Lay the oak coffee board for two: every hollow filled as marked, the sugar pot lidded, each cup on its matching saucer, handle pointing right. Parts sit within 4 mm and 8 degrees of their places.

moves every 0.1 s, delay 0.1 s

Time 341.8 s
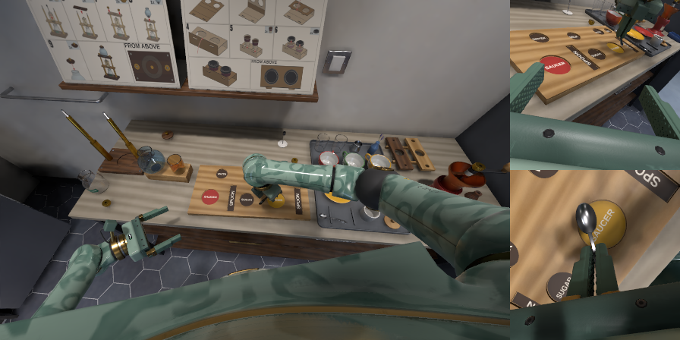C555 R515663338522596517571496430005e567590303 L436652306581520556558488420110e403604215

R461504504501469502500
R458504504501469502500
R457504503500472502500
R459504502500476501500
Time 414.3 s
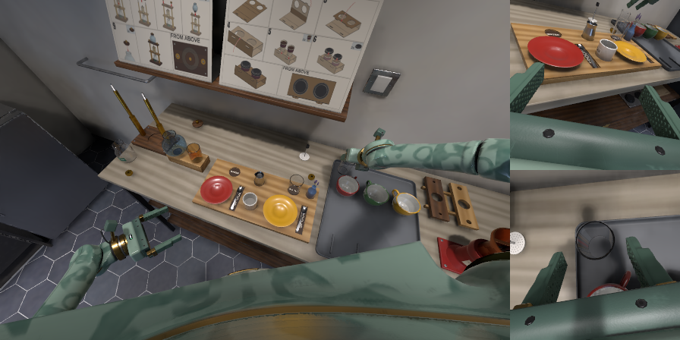C555 R599652371513581556597500477069e618559294 L436653306581520556558488420110e404604215

R500506503
R501513506
R502522510500499501500
R503527513
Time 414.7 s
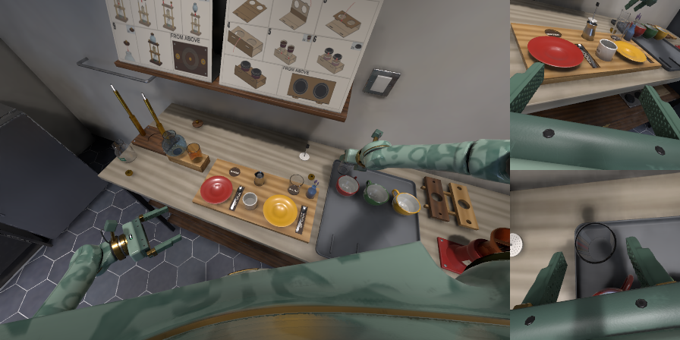C555 R600656373513582556597500477069e616560296 L436653306581520556558488420110e404604215

R502527512
R502522509
R501515507
R501509504
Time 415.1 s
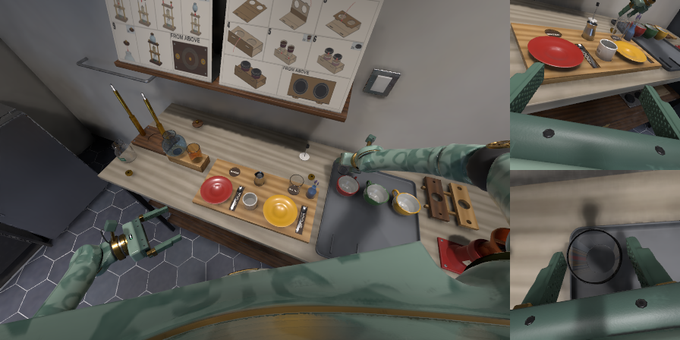C555 R601666378512582556597501477069e609568300 L436653306581520556558488420110e404604215

hold
hold
hold
R500500500500500500476
hold
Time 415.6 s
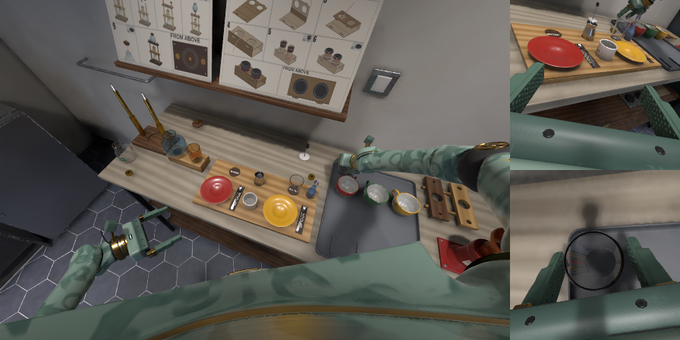C555 R601668378512582556597501477069e606570301 L436653306581520556558488420110e404604215

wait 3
R500499500500500500492
hold
hold
R500491499
R500481498
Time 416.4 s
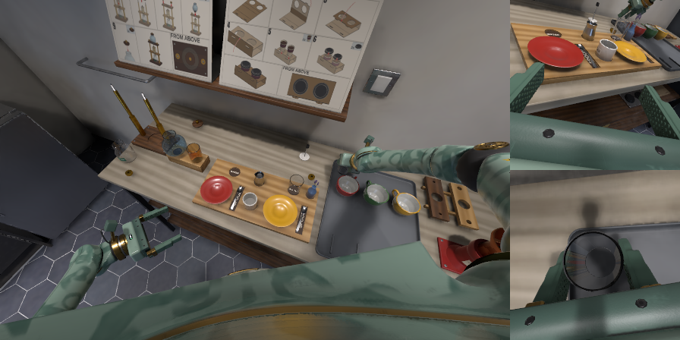C555 R601668378512582556597501477052e606570301 L436653306581520556558488420110e404604215

R500465496500497500500
R497453491500493500500
R490449480500490500500
R482452470500487500500
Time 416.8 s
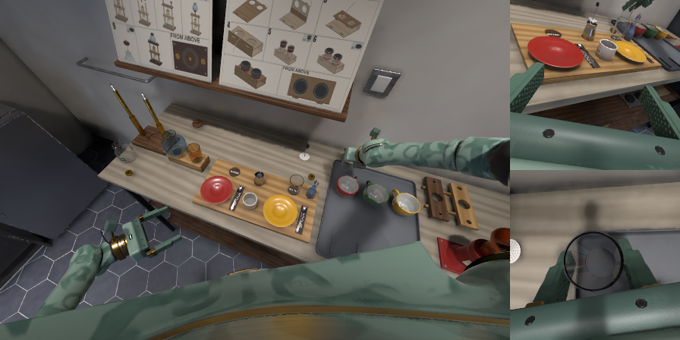C555 R600655377510582557598501482052e615560298 L436653306581520556558488420110e404604215

R475456463500485500500
R469459461500484500500
R459464465500484500500
R449470471500484500500
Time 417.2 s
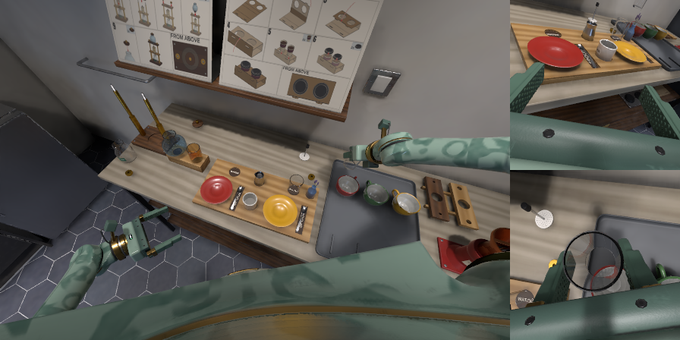C555 R591636363499581558600500501052e627549286 L436653306581520556558488420110e404604215

R439476479500484500500e496496508
R433482485499484500500e488499521
R430487491499486500500e480503531
R431491494500487501500e473507535
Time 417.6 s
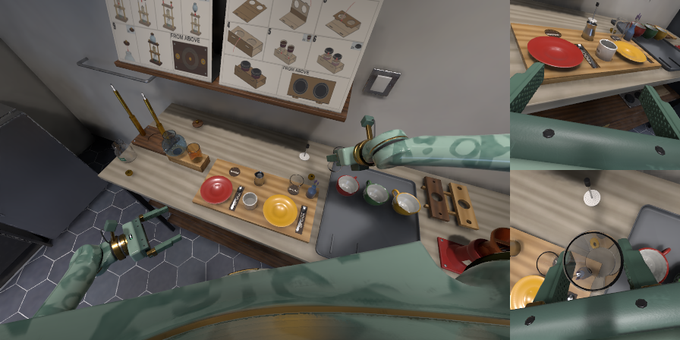C555 R567626354487581557597500524052e626546288 L436653306581520556558489420110e404604215

R431494498500489501500
R431497499500490500500
R432502502500491500500
R433507504500492500500
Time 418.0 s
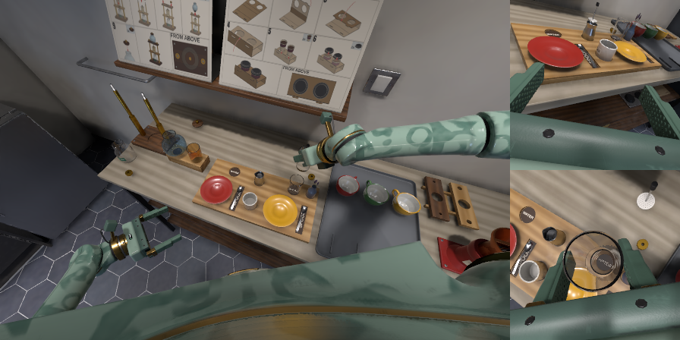C555 R538623352477582553592500539052e613549303 L436652306581520556558489420110e403604215

R435515506500494501500
R438521509501495501500
R443529511501496500500
R448535513500496500500
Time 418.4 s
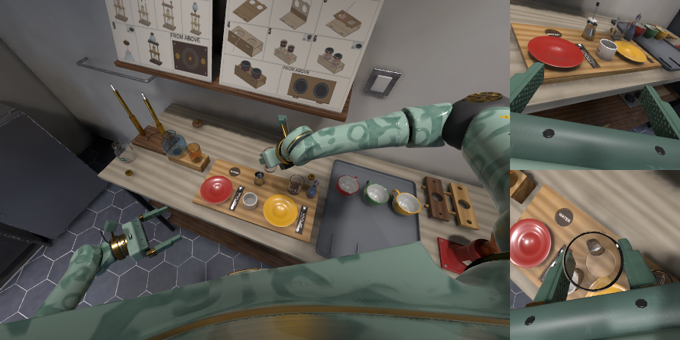C555 R511629355472582551588500548052e591557316 L436652306581520556558488420110e404604215

R455542515
R462545516500498501500
R471542514
R480536512501499500500
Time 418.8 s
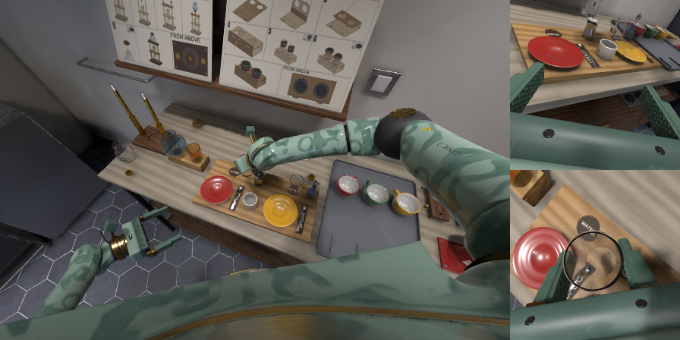C555 R491646361470582549586501551052e569567318 L436652306581520556558488420110e404604215

R488526509
R494516506
R499507503
hold
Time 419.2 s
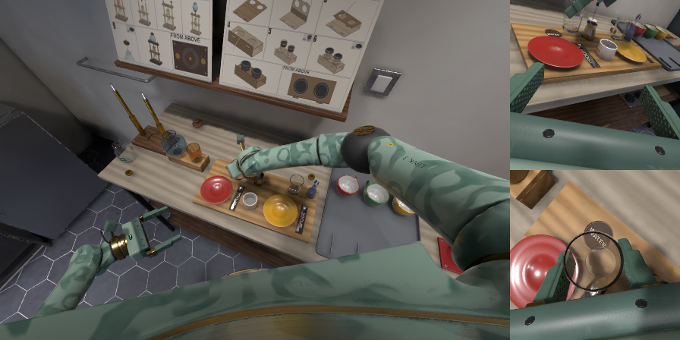C555 R484658365470582549585500552052e556574315 L436652306581520556558488420110e404604215

hold
hold
R498501504
R495501509
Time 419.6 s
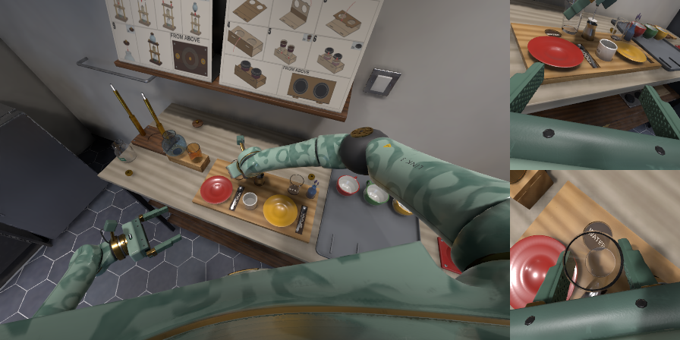C555 R484658365470582549585500552052e556574315 L436652306581520556558488420110e404604215

R491503514
R489505518
R490508517
R492509514
